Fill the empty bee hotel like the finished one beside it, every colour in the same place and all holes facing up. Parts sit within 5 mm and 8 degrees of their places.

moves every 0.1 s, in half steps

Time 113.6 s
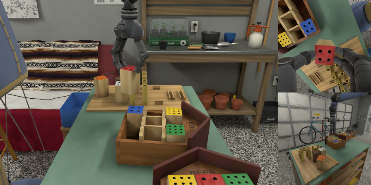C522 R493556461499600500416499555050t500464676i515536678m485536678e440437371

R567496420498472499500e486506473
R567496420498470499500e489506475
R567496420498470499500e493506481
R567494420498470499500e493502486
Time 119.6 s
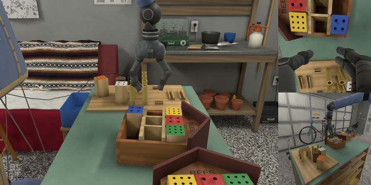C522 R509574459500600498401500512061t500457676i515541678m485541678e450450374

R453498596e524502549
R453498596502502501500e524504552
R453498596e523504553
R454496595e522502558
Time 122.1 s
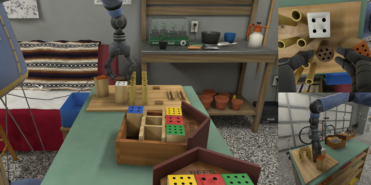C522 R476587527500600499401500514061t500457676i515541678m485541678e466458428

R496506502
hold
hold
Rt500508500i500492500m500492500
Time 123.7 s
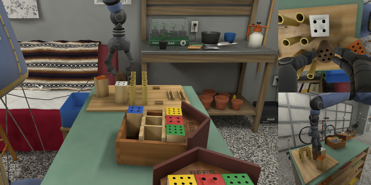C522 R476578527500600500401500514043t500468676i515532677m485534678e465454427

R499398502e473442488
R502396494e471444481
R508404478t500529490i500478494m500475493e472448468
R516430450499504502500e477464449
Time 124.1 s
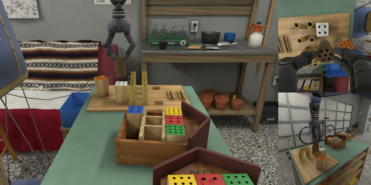C522 R477560525500600500401500514043t500468676i515532677m485534678e458441422

R524462421499510502500m500476493e481480429
R530486402499516502500t500528490e471470423
R532496396500522500500i500479494e470474420
R532496396498524499500t500527490m500477493e477492418
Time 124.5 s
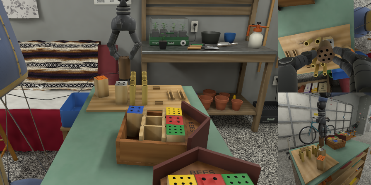C522 R483555505500600500403500525043t500467676i515532678m485534678e452435405

R532496399498524499500e484508416
R532498399497524500500e483512418
R534498398499524502500e480512421
R534498398497526500500e478514424
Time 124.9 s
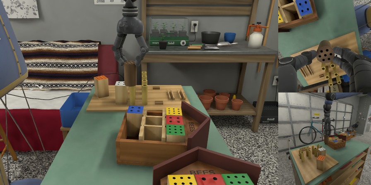C522 R492555479499600500411499545043t500467676i515532678m485534678e448437387

R531496398498526499500e476514425
R531496398498524499500e475514430
R534496398498524499500e476516433
R532498399497524500500e476516438
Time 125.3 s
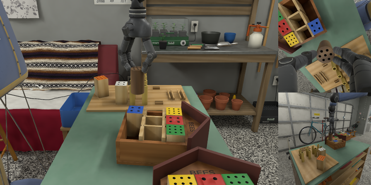C522 R498555459499600500419500559043t500467676i515532678m485534678e442440370

R532496399497524500500e475516443
R532496399498524499500e474516444
R532496396498524499500e474516447
R531498404498520499500e478516455
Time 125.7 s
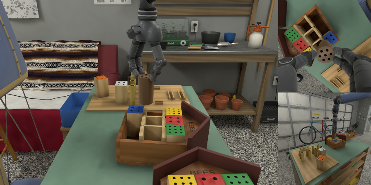C522 R507555433499600499433500574043t500467676i515532678m485534678e435442358

R527504415497516500500e484518463
R520512433497510500500e490520471
R516522450498506499500e495522478
R509526471e502522486
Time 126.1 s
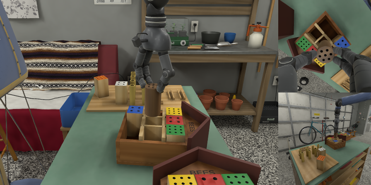C522 R511560419499600499438500578043t500467676i515532678m485534678e432446351

R503524487e505518494
R500516500
hold
hold
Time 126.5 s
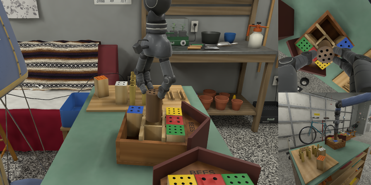C522 R512563418499600499438500578043t500467676i515532678m485534678e433448350

hold
hold
R499498502
R497502503
R499502504
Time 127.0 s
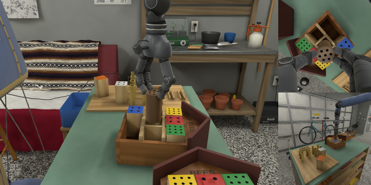C522 R512564419499600499438500578043t500467676i515532678m485534678e433448350

R499500504
R499500502
R499502502
R499504502
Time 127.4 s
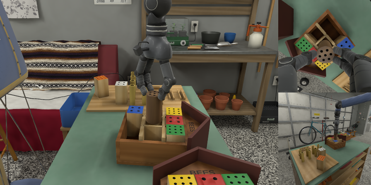C522 R512564419499600499438500578043t500467676i515532678m485534678e433449350

R497506503
R497504503
hold
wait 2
R497506500
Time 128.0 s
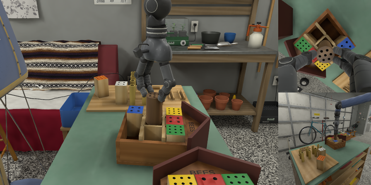C522 R512566419499600499438500578043t500467676i515532678m485534678e434450350

R497520500
R497536500
R497546500501500498500
R497552503e514534493
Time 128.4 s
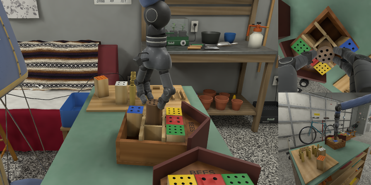C522 R512574418499600499438500578043t500467676i515532678m485534678e435454349

R497550503e514528499
R497540503e513524500
R497526503e507518498
R496510502
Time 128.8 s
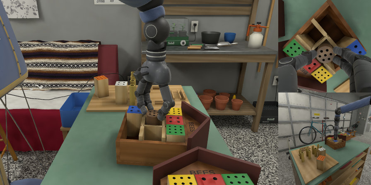C522 R512583419499600499438500578043t500467676i515532678m485534678e438458349

hold
hold
hold
R499498502t500521493i500485496m500483495
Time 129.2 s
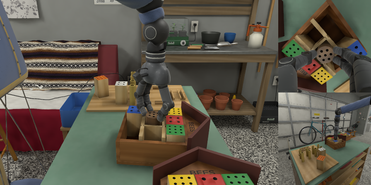C522 R512584418500600499438500578043t500467676i515532678m485534678e437459349

Rt500507498i500495499m500494499
Rt500499500i500501500m500501500
Rt500498500i500502500m500502500
Rt500497500i500503500m500503500
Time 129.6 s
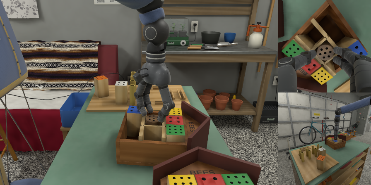C522 R512584418500600499438500578047t500465676i515534678m485536678e437459349

R497496503t500495500i500505500m500504500
Rm500503500
hold
R499496502t500498500
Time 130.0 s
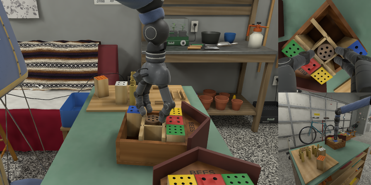C522 R512584418500600499438500578055t500461676i515538678m485539678e438459349

R499486502t500499501
R496474505
R496458517
R495450535
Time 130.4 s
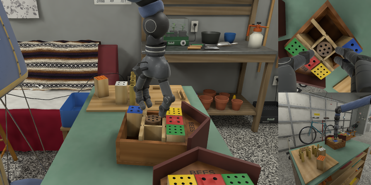C522 R512578421500600499438500578056t500460677i515538678m485539678e437457349

R493458567500504500500
R493476596500508500500e535486555
R491490607499510502500i500501500e543492567
R491494610500510500500e543500567
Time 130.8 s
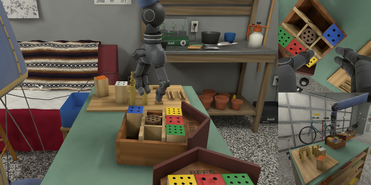C522 R511573441499600499443501582056t500460677i515539678m485539678e443453360

R490498609502512501500e540504565
R490496609502512501500
R490498609500510500500
R488496610501510498500
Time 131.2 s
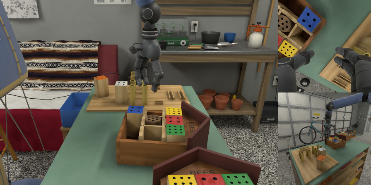C522 R509573464499600499450501586056t500460677i515539678m485539678e452453376

R488496610501512498500e535506574
R490498609501512498500e533504579
R490500609500510500500e533510582
R491506604500510500500e531516581
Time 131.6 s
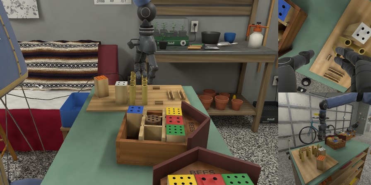C522 R507574488499600499457501590056t500460677i515539678m485539678e459453394

R491516589501508498500e527522567
R493526567503504500500e523526551
R496526539
R497522516
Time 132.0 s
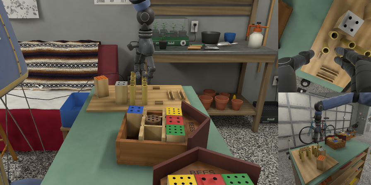C522 R507579500499600500460500592056t500460677i515539678m485539678e463457405

R496512505
hold
R497496503
hold
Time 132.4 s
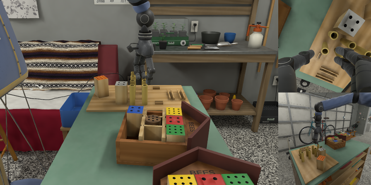C522 R506580500499600500460500591056t500460677i515539678m485539678e464458406

Rt500505500i500496500m500496500
Rt500512500i500489500m500488500
Ri500489500
Rt500508498i500494499m500494499
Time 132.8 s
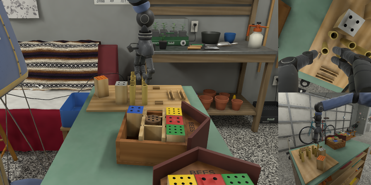C522 R506580500499600500460500591036t500471677i515529678m485529678e464458406

Rt500502500i500498500m500498500
Rt500507498i500496499m500495499
Rt500516495i500489497m500488497
R499504502t500502500i500499500m500498500
R499514502t500493502i500502501m500504501
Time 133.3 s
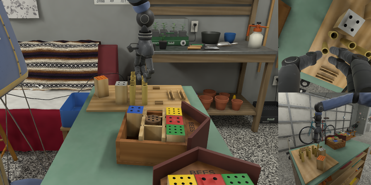C522 R506580500499600500460500591017t500482673i515522676m485521676e464459405

R497524503i500505502m500506502
R497530503
R499528502i500501501
R499518502
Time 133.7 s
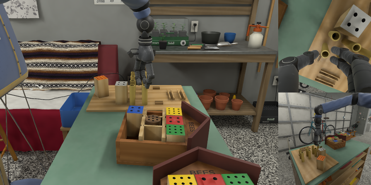C522 R506587500499600500460500591032t500473676i515527678m485526678e466463406

R497506503
hold
hold
hold
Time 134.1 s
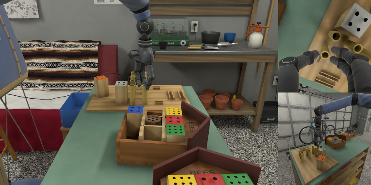C522 R506588500499600500460500591032t500472676i515527678m485526678e466464406

Rt500503500i500495500m500496500
Rt500504500m500495500
Rt500504500i500495500m500495500
Rt500504500i500495500m500495500
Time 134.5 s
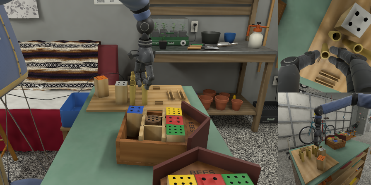C522 R506588500499600500460500591023t500476676i515522678m485522678e466464406

Rt500504500i500495500m500495500
Rt500504500i500496500
Rt500504499i500497499m500496499
Rt500513495i500490496m500489496
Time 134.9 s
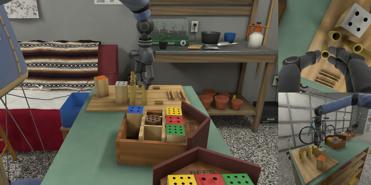C522 R506588500499600500460500591017t500479676i515518678m485520678e466463406

Rt500518492i500486494m500485494
R497488500t500515494i500490496m500486495
R497474500t500515494i500490496m500485494
R499450502i500491497m500485495e490472502
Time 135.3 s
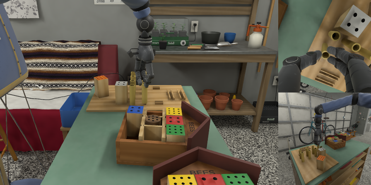C522 R506585500499600500460500591014t500481676i515515677m485519678e465462405

R498428499m500486495e483456501
R497410487t500514495
R499404470e471446476
R502414444499502502500m500485495e459428465
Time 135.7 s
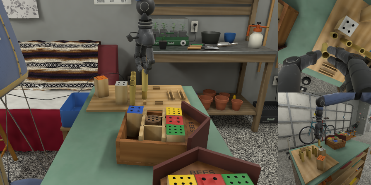C522 R507568497500600500460500592014t500481676i515515677m485519678e460451402

R503434422t500516493i500489496m500484494e455436451
R504458404t500515494i500491497m500485495e463466432
R506480396t500512495i500493498m500487495e470492420
R507492391e472502419
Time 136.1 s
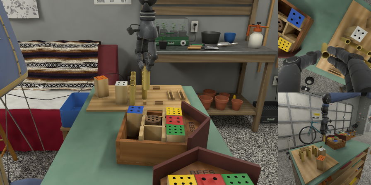C522 R508559474499600500460499592014t500481676i515516677m485519678e451441388

R506498393t500511496i500493498m500488496e469506422
R505498395e468506426
R504498396499500502500e468506429
R505496395i500494498e467508431
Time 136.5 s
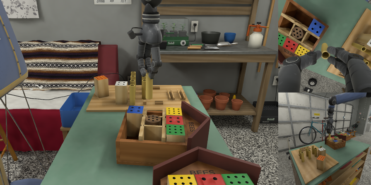C522 R510559450498600501460499592014t500481676i515516677m485519678e443442371

R506496393t500510496i500495498m500489496e466510432
R506498393e465510436
R506498393e464510441
R505496395500500500500e462510442
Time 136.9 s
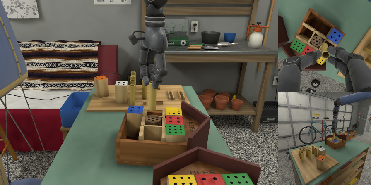C522 R511559426498600501460499592014t500481676i515516677m485519678e435443356

R505496395e464510446
R505498400
R505500410t500511496i500494498m500488496
R502502426t500512495i500493497m500487495
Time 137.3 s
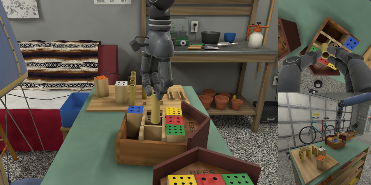C522 R512559405498600501460498592014t500481676i515516677m485519678e426446344

R502506444t500510496i500495498m500489496
R500512469
R498516490e506508500
R499510502m500488495
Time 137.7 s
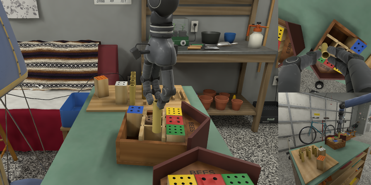C522 R513563398498600501460498592014t500481676i515516677m485519678e424448341

hold
hold
R496496502t500511496
R496498502t500512495i500494498
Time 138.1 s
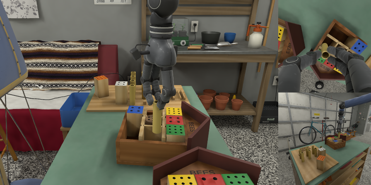C522 R513563398498600501460499592014t500480676i515516677m485519678e424448341

R497502503m500487495
R499508504
R499514504
R499518502
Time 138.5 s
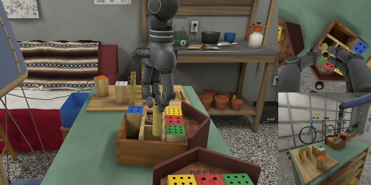C522 R513566399498600501460499592014t500481676i515516677m485519678e425449341

R499522502
R499524502
R499526502
R499530502
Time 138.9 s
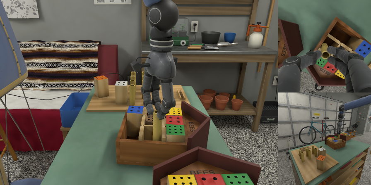C522 R513572398498600501460499592014t500481676i515516677m485519678e427452340

R498536499e511520499
R498540499e511522499
R499540502
R499536502e512540492
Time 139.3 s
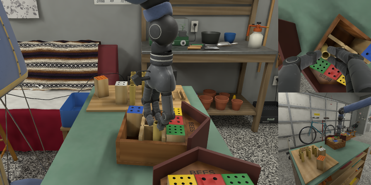C522 R513581398498600500460499592014t500481676i515516677m485519678e429456340

R499528502e509542486
R497518500e506536487
R496506502
hold
